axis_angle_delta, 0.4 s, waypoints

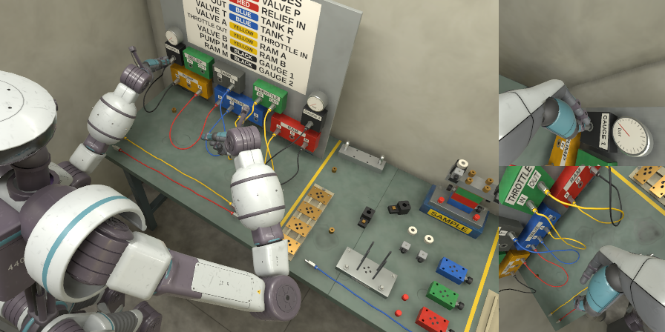R 591 -64 1027, -5 93 -35, 39 -30 -87, 16, tips 21 33 153, 23 83 155, 8 54 93. L 828 345 1025, 97 -15 -20, 0 -79 61, 0, tips 18 -57 150, 33 -60 154, 9 -76 155. Base. Camera -68 -651 2067, 50 32 -80, 56 -83 2

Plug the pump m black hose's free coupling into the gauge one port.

right position: 0.2 0.0 -0.1; rotation: -0.33 0.36 -0.87 0.3; gripper: 1.6; thumb: 0.0 0.0 0.0; index: 0.0 0.0 0.0; middle: 0.0 0.0 0.0
left position: 0.2 -0.1 -0.1; rotation: -0.33 0.77 -0.55 0.8; gripper: 0.1; thumb: 0.4 -0.1 0.0; index: -0.1 0.3 -0.1; middle: 0.0 0.6 -0.2
base: 0.0 0.0 0.0
